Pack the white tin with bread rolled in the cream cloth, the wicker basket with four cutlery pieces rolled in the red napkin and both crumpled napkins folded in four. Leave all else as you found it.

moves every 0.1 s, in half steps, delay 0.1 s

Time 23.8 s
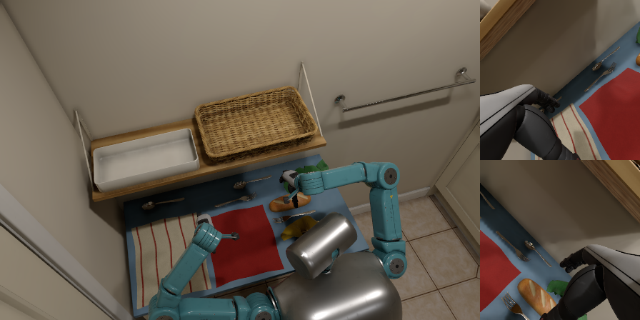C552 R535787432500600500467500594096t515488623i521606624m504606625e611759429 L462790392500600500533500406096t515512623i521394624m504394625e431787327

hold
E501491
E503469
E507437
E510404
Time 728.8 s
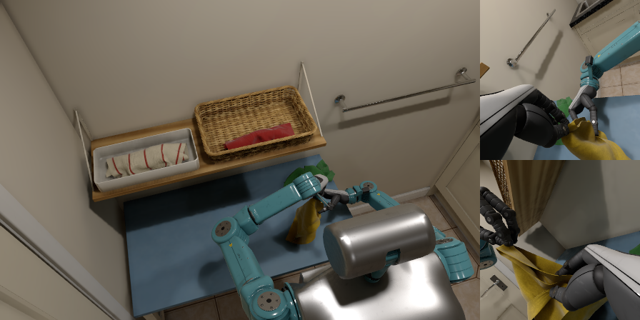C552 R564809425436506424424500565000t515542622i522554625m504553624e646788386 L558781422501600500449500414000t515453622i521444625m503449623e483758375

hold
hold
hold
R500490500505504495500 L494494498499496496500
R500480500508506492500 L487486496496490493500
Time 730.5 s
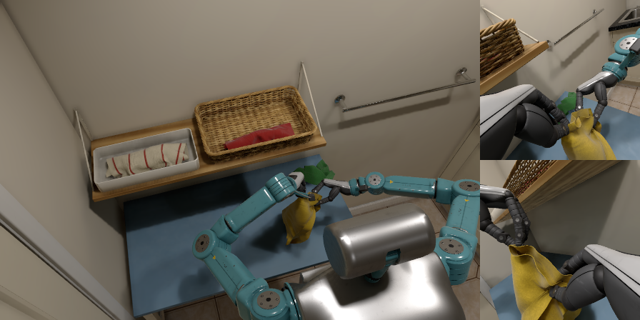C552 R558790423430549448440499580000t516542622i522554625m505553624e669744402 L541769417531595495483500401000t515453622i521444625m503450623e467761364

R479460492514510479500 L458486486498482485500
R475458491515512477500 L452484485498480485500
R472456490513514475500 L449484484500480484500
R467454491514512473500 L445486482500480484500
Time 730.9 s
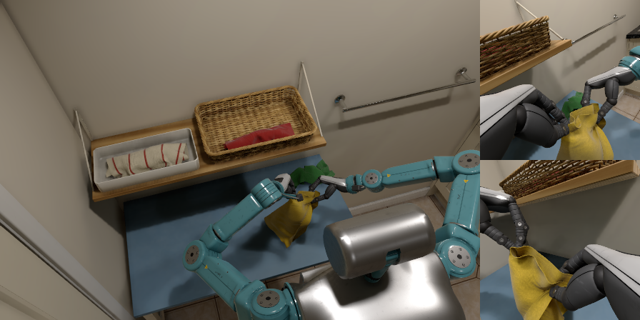C552 R553781421435564459447500585000t516542622i522554625m505553624e658716408 L532765414543590499497500400000t515453622i521444625m503450623e459763356

R463454490516512473500 L441488479500480484500
R458456488516512473500e395376475 L441488481500480484500
R454458485513512475500e394390462 L443488482500480485500i498526487
R452460485511510476500e394402450 L445490482502482486500
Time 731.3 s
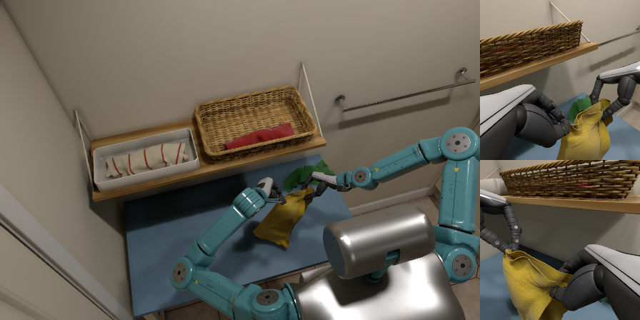C552 R544772419447580473456501590000t516542622i522554625m505553624e637689404 L519762410553584508514500401000t516453622i522445625m503450623e451764344

R452460485510510478500e395412437 L445492482501484488500m502508495
R454462485510510480500e398424428 L447492483501484488500
R456466486510510480500e400434418 L450492484503484488500
R456470486509508482500m500489494e403448409 L452496485503486490500
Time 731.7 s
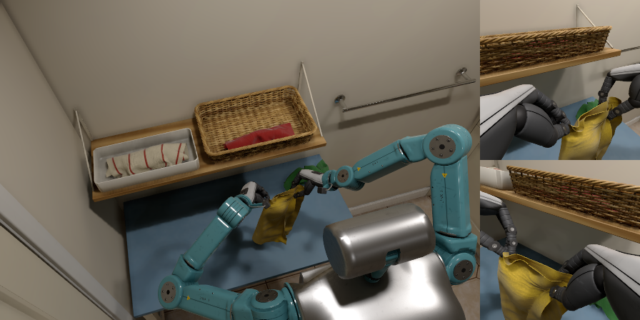C552 R536766416457588481461500592000t516543622i522554625m505553624e615673389 L509760407559579515524500403000t516454622i522445625m506450624e445763331

R458472486507508483500e405460401 L456496486503488490500
R465476490506506485500e417472404 L464496488502490492500
R475480493504506487500e429484414 L470496489502490494500
R479484492503504490500t505531483e445494429 L475498491502492494500
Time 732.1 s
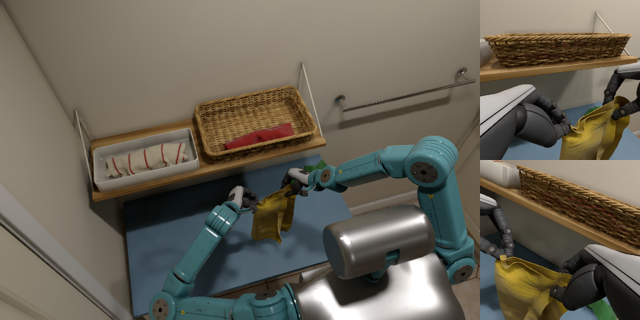C552 R529761414467593487466501594000t515543622i522555625m503553624e597666369 L501759405562576521532500405000t516454622i522445625m506450624e441762321

R485488496e468498458 L485500496
Ri496474487e490500485
Re502500501
Re503500503
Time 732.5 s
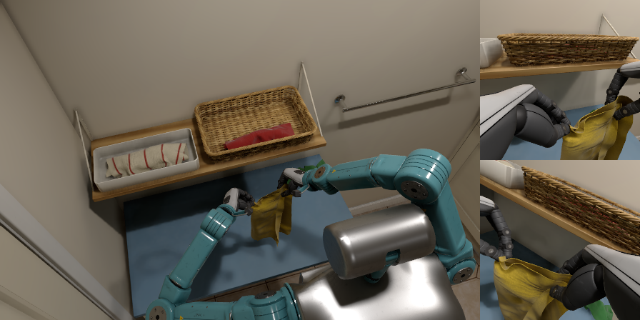C552 R527759414468594488466500594000t515543622i522554626m503553624e593666364 L500759404563574522533500406000t516454622i522445625m506450624e441761318

Rm502489494e504500501
Rt505532482e502500501
Re500500500
Ri496474486e500498500
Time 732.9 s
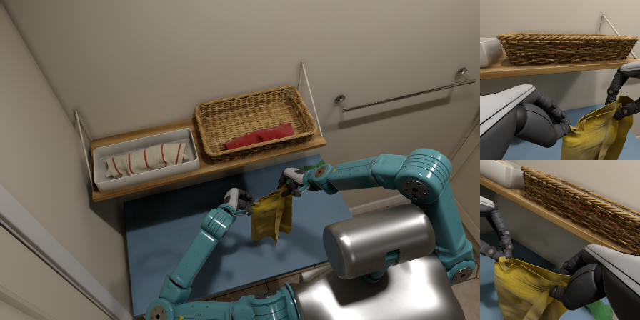C552 R527759414468594488466500594000t516543622i523554626m506553624e593666364 L500759404563574522533500406000t516454622i522445625m506450624e441761318

Re501500502
Re502500501
Re500500500
Re500498500
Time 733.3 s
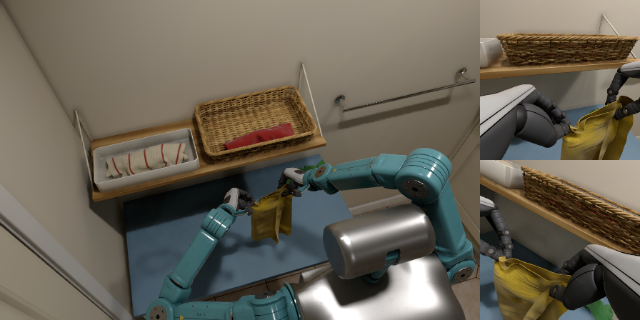C552 R527759414468594488466500594000t516543622i523554626m506553624e593666364 L500759404563574522533500406000t516454622i522445625m506450624e441761318

Re500500500
Re502500501
Re500500500
Re500498500
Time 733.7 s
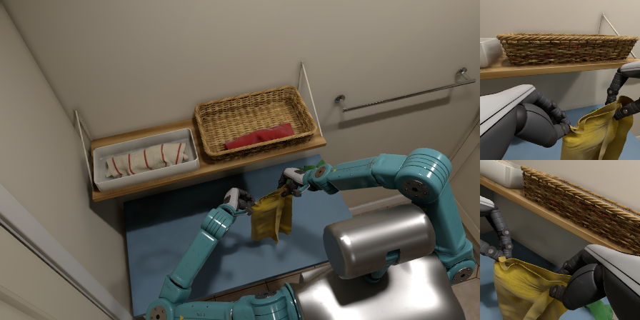C552 R527759414468594488466500594000t516543622i523554626m506553624e593666364 L500759404563574522533500406000t516454622i522445625m506450624e441761318

Re500500500
Re502500501
Re502500501
Re501500498
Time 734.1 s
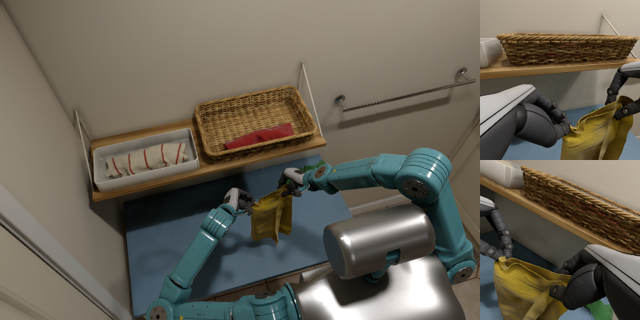C552 R527759414468594488466500594000t516543622i523554626m506553624e593666364 L500759404563574522533500406000t516454622i522445625m506450624e441761318

Re501500498
Re500500500
Re500498500
Re500500500
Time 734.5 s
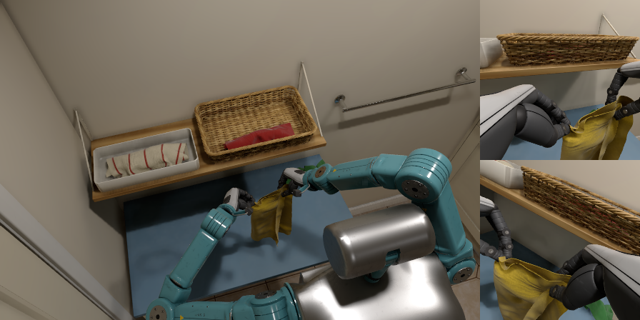C552 R527759414468594488466500594000t516543622i523554626m506553624e593666364 L500759404563574522533500406000t516454622i522445625m506450624e441761318

Re502500501
Re502500501
Re500498500
Re500500500
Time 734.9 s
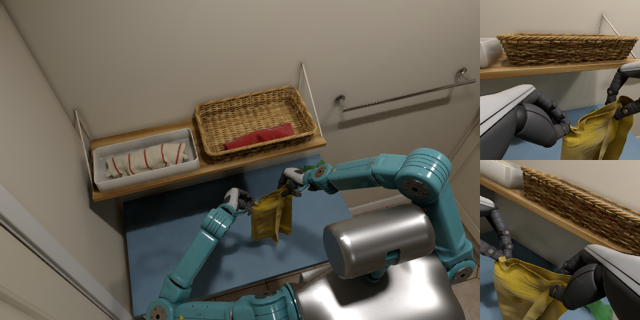C552 R527759414468594488466500594000t516543622i523554626m506553624e593666364 L500759404563574522533500406000t516454622i522445625m506450624e441761318

L500500500
hold
hold
R498500499e507500510 L502500501
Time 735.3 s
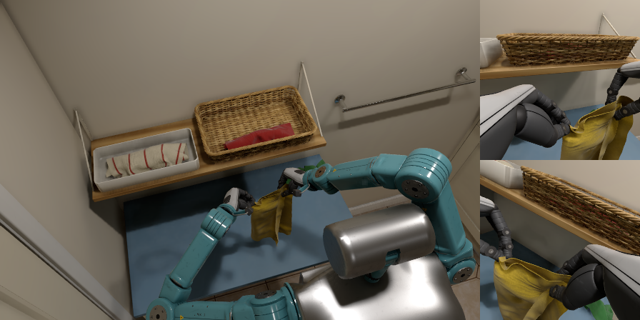C552 R527759414468594488466500594000t516543622i523554626m506553624e593666364 L500759404563575522533500406000t516454622i522445625m506450624e441761318

hold
hold
hold
hold
R500498500e507498510 L500498500
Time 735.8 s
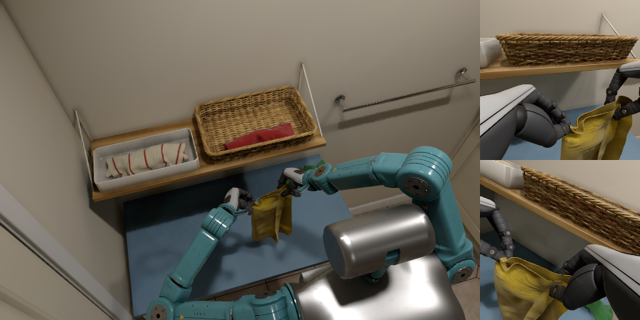C552 R526759414468594488466500594000t516543622i522554626m506553624e594666365 L500759404563575522533500406000t516454622i522445625m506450624e441761319

R502492501e517492521 L500492500e501492498
R502482501e527486530 L500482500e501482498
R500472500502500501500e530480535 L500474500e501474496
R500466500e530474535 L500468500e503466497
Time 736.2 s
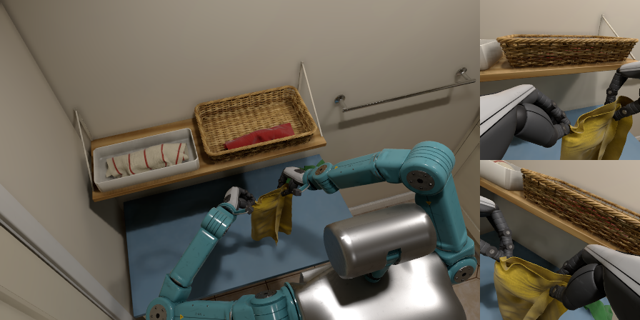C552 R527757414468594488467500594000t516543622i522554626m506553624e599664371 L500757404563574522533500406000t516454622i522445625m506450624e441758318

R500458500e528470535 L500460500e504460495
R500452500e528468533 L498452499e503454497
R500446500e531468529 L498446499e502452501
R500446500e530470527 L500446500e501454502
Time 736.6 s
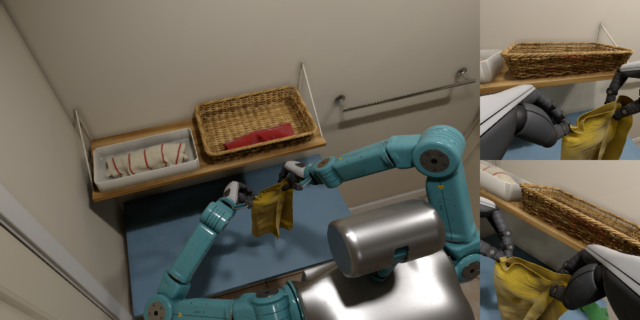C552 R526747414468594489467500594000t516543622i522554626m506553624e605657377 L500747404563574522533500406000t516454622i522445625m506450624e442749318

R500452500e521470520 L500454500e502458501
R500458500e516470517 L500458500e503460497
R500458500e514470516 L501458498e503460497
R500460500e512470516 L500460500e504458495
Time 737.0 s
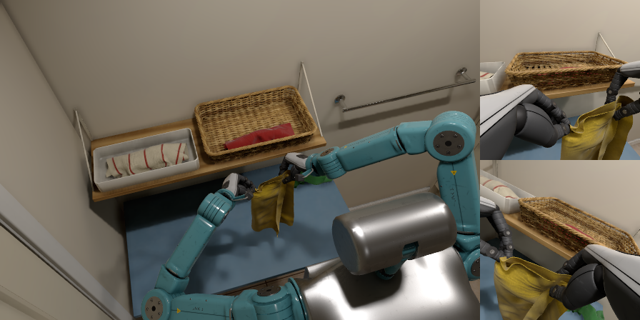C552 R526737414468594489467500594000t516543622i522554626m506553624e609650381 L500737404563574522533500406000t516454622i522445625m506450624e442740318

R500458500e510470515 L500460500e504458495
R500456500e512470516 L500456500e503456497
R500454500e513470514 L500454500e502456499
R500458500e511470513 L500456500e502458499
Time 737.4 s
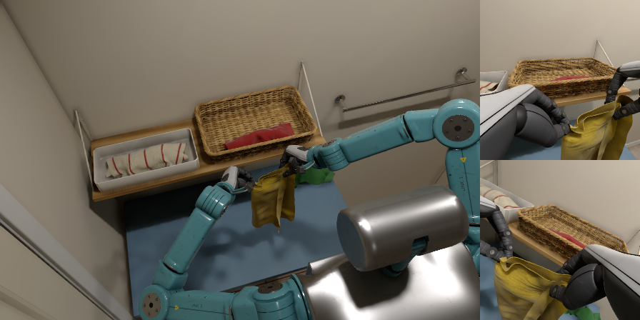C552 R526728414468594489467500594000t516543622i522554626m506553624e611644384 L500728404563574522533500406000t516454622i522445625m506450624e443730318

R500456500e511470513 L498456499e502458499
R499456502e511470513 L498458501e501456496
R499456502e511470513 L500458500e501456498
R500458500e509472513 L500458500e501458498
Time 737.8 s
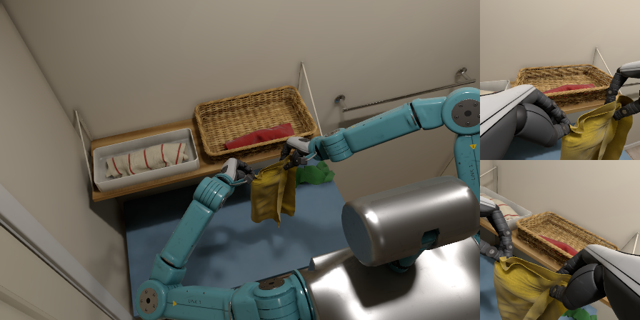C552 R526719414468594489466500594000t516543622i522554626m506553624e613637387 L500719404563574522533500406000t516454622i522445625m506450624e443721318

R502460501e509472513 L500460500e502460499
R500460500e509472513 L500458500e502458499
R500456500e511472513 L500456500e501456498
R500458500e509472513 L500458500e501458498
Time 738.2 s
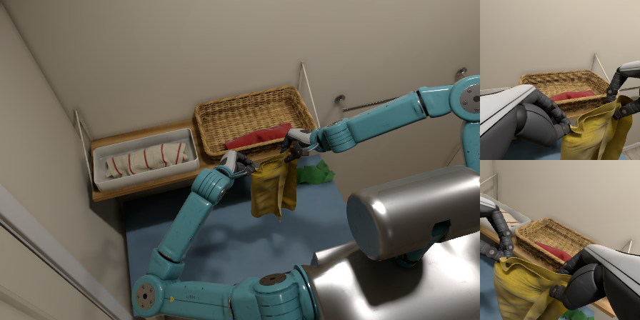C552 R526710414468594489466500594000t516543622i522554626m506553624e615632390 L500710404563575522533500406000t516454622i522445625m506450624e444712318

R500460500e509474513 L500460500e501458498
R500460500e509476513 L500460500e501460498
R500460500e509476513 L498460501e502460499
R502458501e508476515 L498458501e502460499
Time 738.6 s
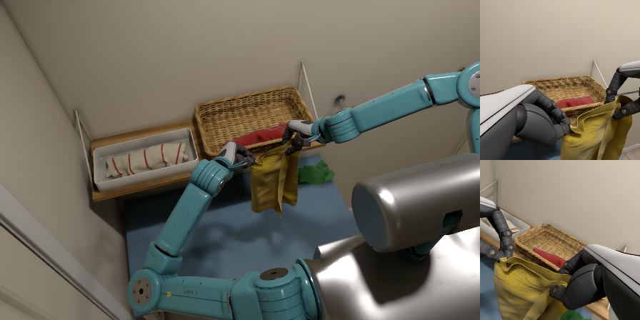C552 R526701414468594489466500594000t516543622i522554626m506553624e617626393 L500702404563575522533500406000t516454622i522445625m506450624e444704317

R500456500e510476515 L500456500e501456498
R499456502e510478515 L500456500e500456500
R499460502e508482517 L500460500e501460498
R500460500e510484517 L500462500e501460498
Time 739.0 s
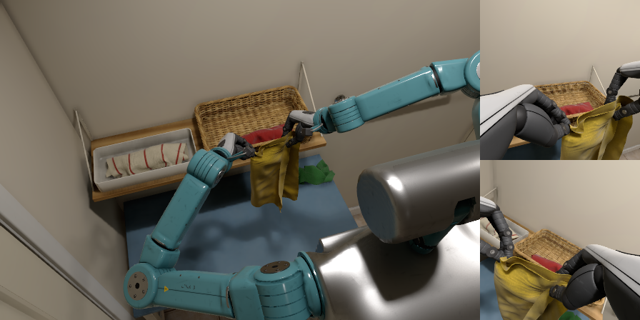C552 R526692414468594489466500594000t516543622i522554626m506553624e619621396 L500692404563575522533500406000t516454622i522445625m506450624e444695317

R502464501e509488519 L500464500e501460496
R502470501e507492521 L500470500e502462494
R500478500e507502521 L500478500e501472496
R500486500e507516519 L500486500e501486498
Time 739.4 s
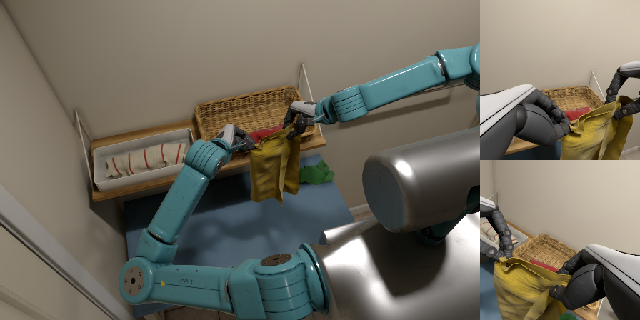C552 R526685414468594489467500594000t516543622i522554626m506553624e621620400 L500686404563575522533500406000t516454622i522445625m506450624e444687316

Re507520512
R500498500
hold
hold
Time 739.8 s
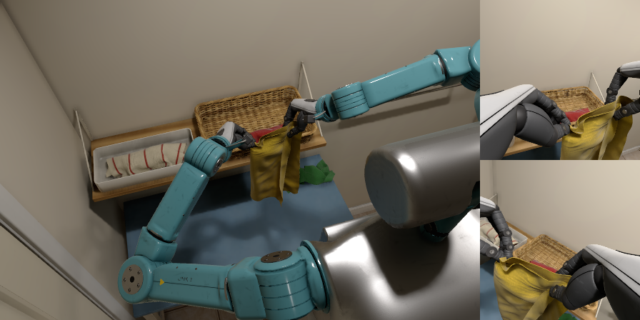C552 R526685414468594489467500594000t516543622i522554626m506553624e622623402 L500685404563575522533500406000t516454622i522445625m506450624e444687317

hold
R497478503 L498480501
R495458505 L495458505
R492440506 L492440506
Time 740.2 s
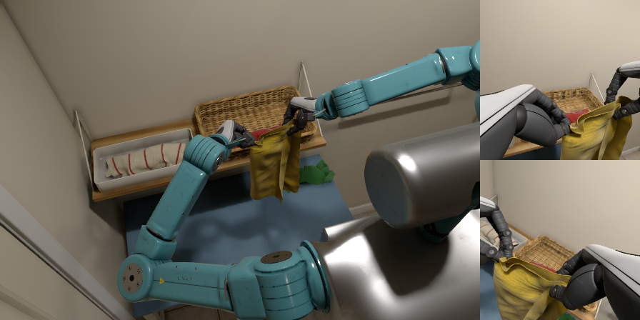C552 R526680414468594489467499594000t516543622i522554626m506553624e622621401 L499680405563575522533500406000t516454622i522445625m506450624e444685319

R492434506 L490432507
R490424507 L488426507
R489422509 L490422507
R491422510e493472481 L489424509
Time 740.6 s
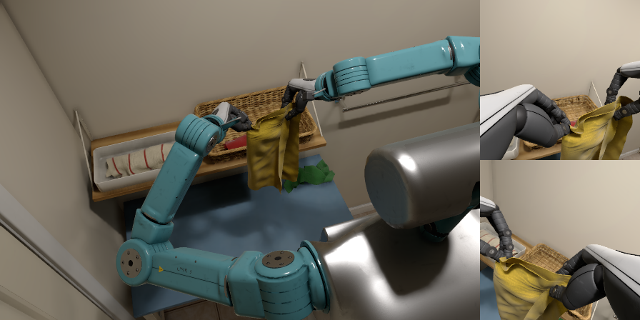C552 R524665416468594489466500594000t516543622i522554626m506553624e621616398 L497665406563575522533500406000t516454622i522445625m506450624e444678327

R492428508e490474483 L489428509
R492436506e489480487 L492438506
R493450504e491486489 L493448504
R497470503 L495470503
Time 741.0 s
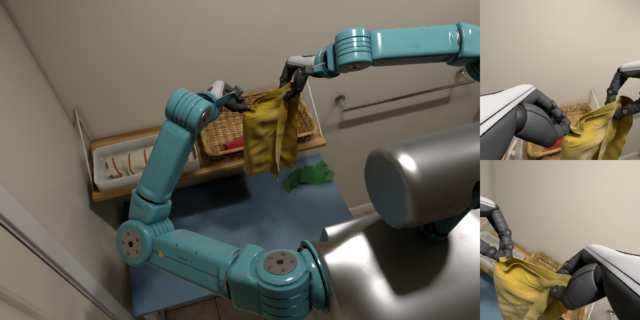C552 R522651417468594489466500594000t516543622i522554626m506553624e619612395 L495651408563575522533500406000t516454622i522445625m506450624e445671334

hold
hold
hold
L500500500
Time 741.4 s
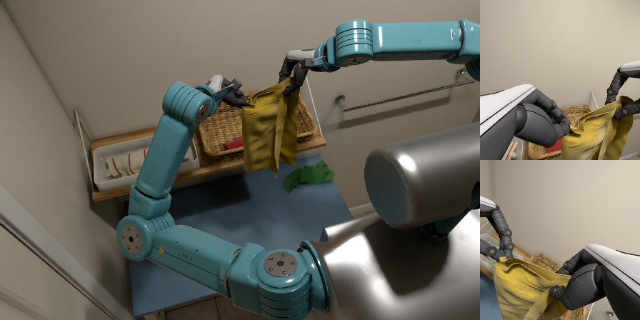C552 R522651418468594489466500594000t516543622i522554626m506553624e619612395 L495651408563575522533500406000t516454622i522445625m506450624e445670334

R500500500
B509500500
B523500500
R497502510498500499500 B537500500
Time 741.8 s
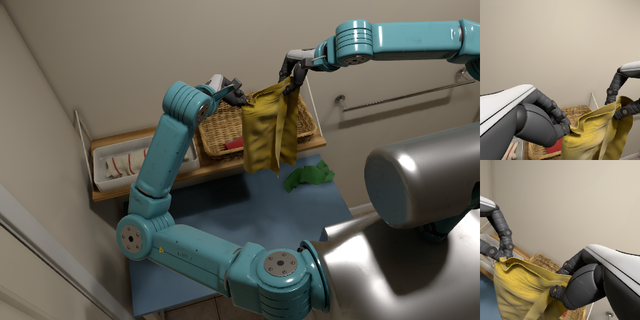C552 R521650419468594490466499594000t516543622i522554626m506553624e618612399 L495650410563575523533501406000t516454622i522445625m506450624e444670339

B543500500
B539500500
B525500500
R505494483
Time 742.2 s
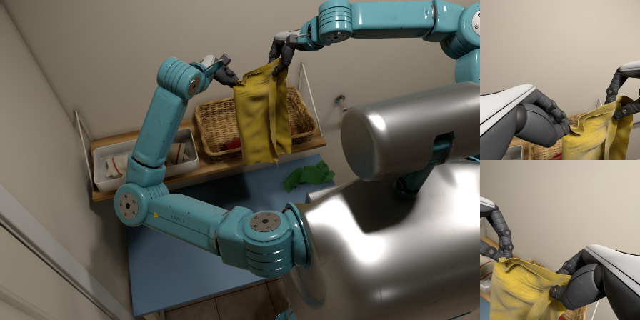C552 R516652440468594488467501594000t516543622i522554626m506553624e614612415 L489652430563575522533499406000t516454622i522445625m506450624e440671354

hold
hold
hold
hold
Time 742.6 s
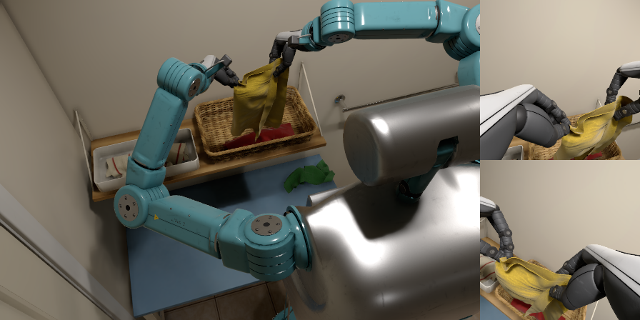C552 R517650435468594489466500594000t516543622i522554626m506553624e614612414 L490650426563575523533501406000t516454622i522445625m506450624e440670353

hold
hold
hold
hold
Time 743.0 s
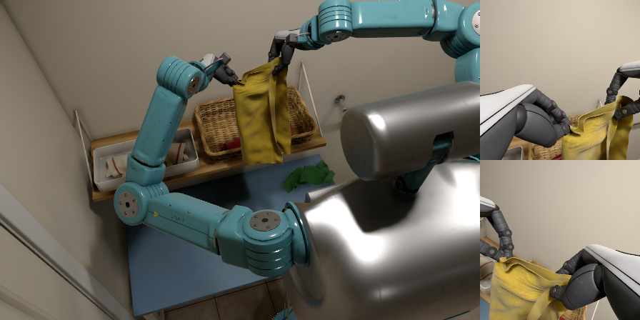C552 R517650436468594489466500594000t516543622i522554626m506553624e614612414 L490650427563575522533500406000t516454622i522445625m506450624e440670354

hold
hold
hold
hold
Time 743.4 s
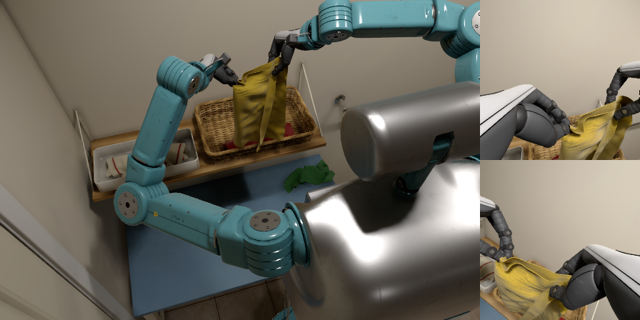C552 R516651437468594488466500594000t516543622i522554626m506553624e614612414 L490651428563575522533500406000t516454622i522445625m506450624e440670354

hold
hold
hold
hold
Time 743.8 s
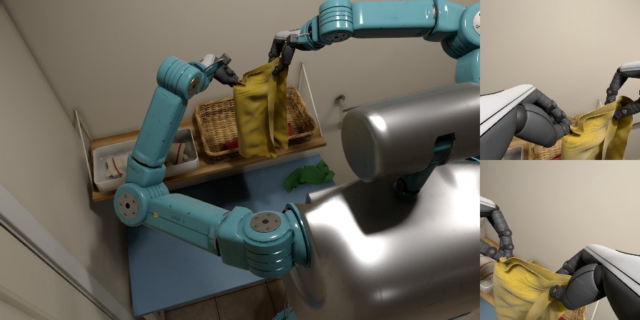C552 R516651437468594488466500594000t516543622i522554626m506553624e614612414 L490651427563575522533500406000t516454622i522445625m506450624e440670354

hold
hold
hold
hold
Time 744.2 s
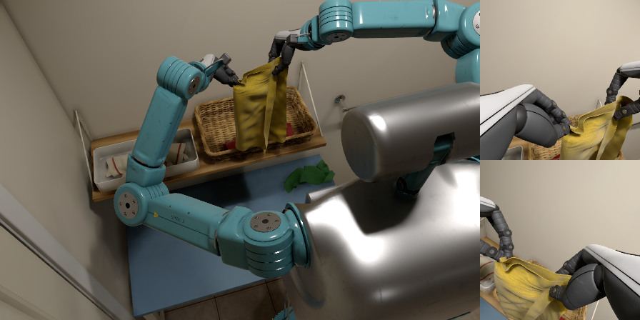C552 R517651437468594488466500594000t516543622i522554626m506553624e614612414 L490651427563575522533500406000t516454622i522445625m506450624e440670354

hold
R500500500
hold
hold
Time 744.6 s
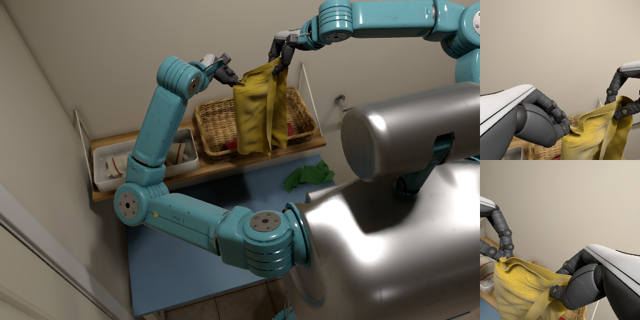C552 R516651437468594488466500594000t516543622i522554626m506553624e614612414 L490651427563575522533500406000t516454622i522445625m506450624e440670354

hold
hold
hold
hold
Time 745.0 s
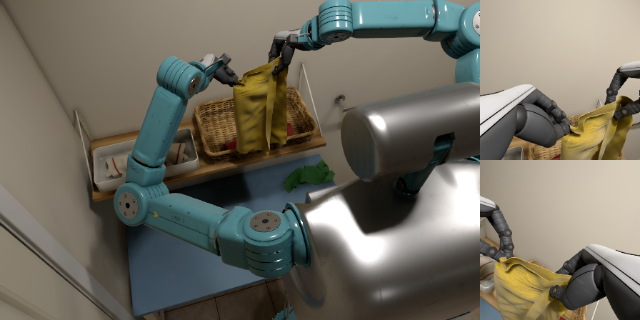C552 R516651437468594488466500594000t516543622i522554626m506553624e614612414 L490651427563575522533500406000t516454622i522445625m506450624e440670354

hold
hold
hold
hold
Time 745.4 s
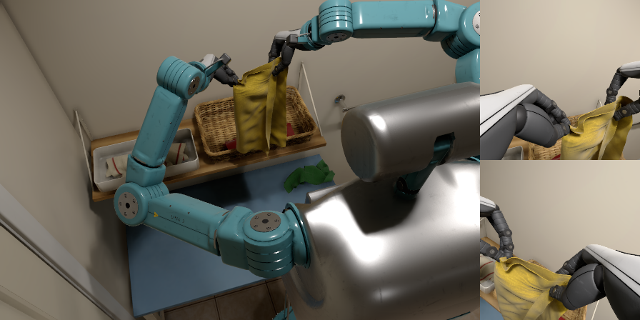C552 R516651437468594488466500594000t516543622i522554626m506553624e614612414 L490651427563575522533500406000t516454622i522445625m506450624e440670354

hold
hold
hold
hold
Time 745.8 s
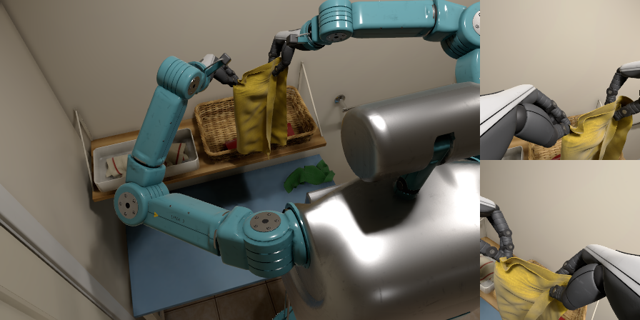C552 R516651437468594488466500594000t516543622i522554626m506553624e614612414 L490651427563575522533500406000t516454622i522445625m506450624e440670354

hold
hold
hold
hold
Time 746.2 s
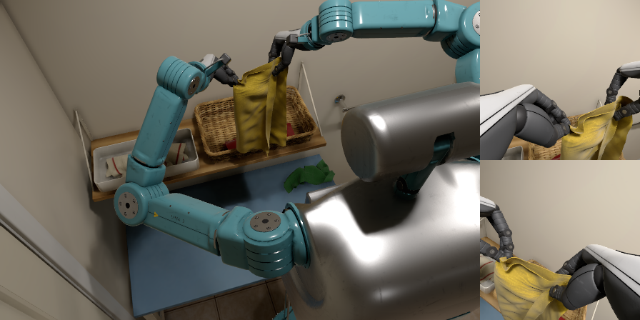C552 R516651437468594488466500594000t516543622i522554626m506553624e614612414 L490651427563575522533500406000t516454622i522445625m506450624e440670354

hold
hold
R499500502 L499500502
R492500512500502500500 L492500514499502502500
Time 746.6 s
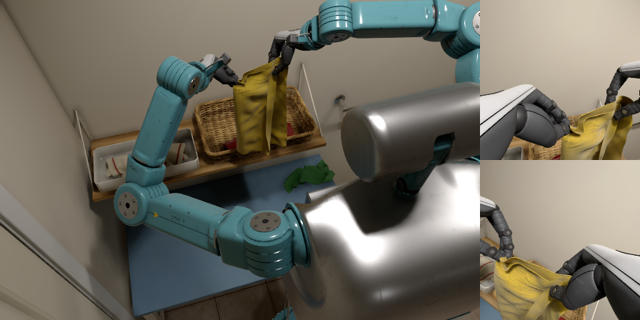C552 R516651437468594488466500594000t516543622i522554626m506553624e614612414 L490651427563575522533500406000t516454622i522445625m506450624e440670354

R485500523 L484500527
R479502530500504500500 L480500534499504504500
R479500531500504500500 L478502533
R481500530500504500500 L479500531499502504500
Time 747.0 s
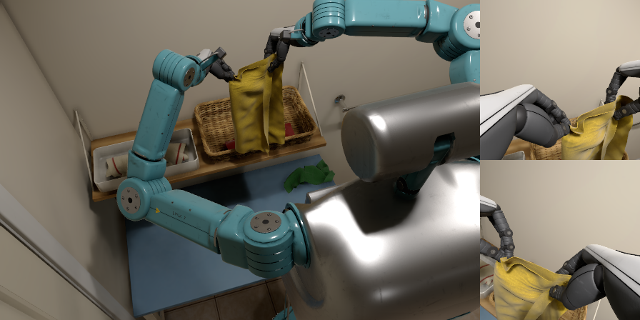C552 R513651442468594489469500595000t516543622i522554626m506553624e609614415 L486651434562576520531500405000t516454622i522445625m506450624e441669357

R482500526500504500500 L481500532499504504500
R482502526500504500500 L483500531
R482502526501504502500 L481502530499502502500
R483502524 L482502528499502502500
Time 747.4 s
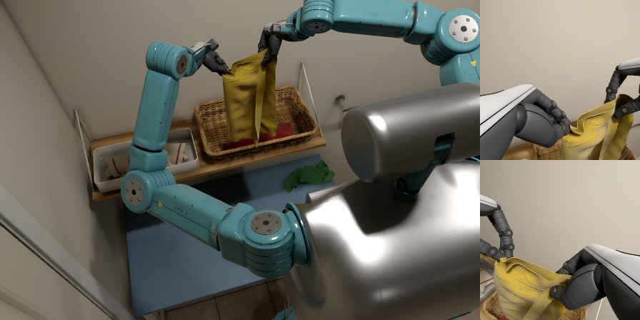C552 R509651448467594490471501596000t516543622i522554626m506553624e603616415 L482651440561577518529500404000t516454622i522445625m506450624e443668361

R485502523500504500500 L484502527499502504500
R488502520 L488502522
R491502516 L489504518499502502500
R493504510 L493504510
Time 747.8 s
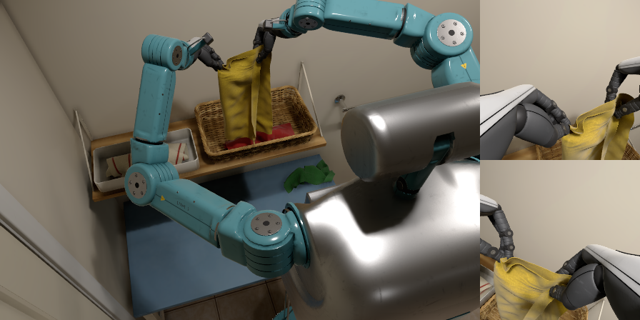C552 R506652452467594490473501596000t516543622i523554626m506553624e599618415 L479652445560579516527500404000t516454622i522445625m506450624e445666364

R496506505502502501500 L496506505
R499514502 L498514501
R501522498e506500502 L498524499
R501534498e507504504 L501534498
